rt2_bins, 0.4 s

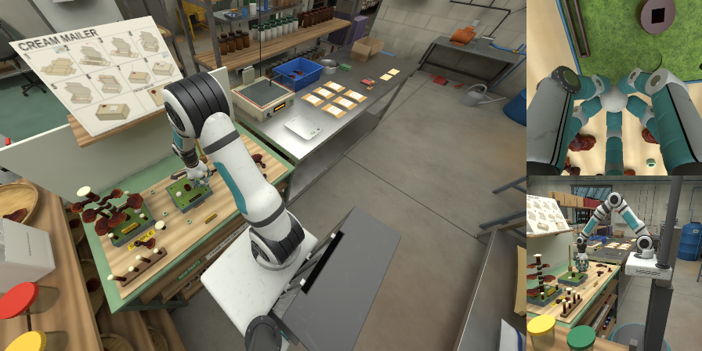R 560 -30 101, -1 0 -100, 39 -92 0, 25, tips 0 -20 146, 19 -6 146, 12 16 146, -12 17 146, -20 -7 146. Base. Camera -8 133 856, 39 -44 -81, -74 -67 0

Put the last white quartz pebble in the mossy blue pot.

0 161 138 112 127 127 144 238 128 128 128 128 128 128 128 128 128 128 128 128 128 128 128 128 128 128
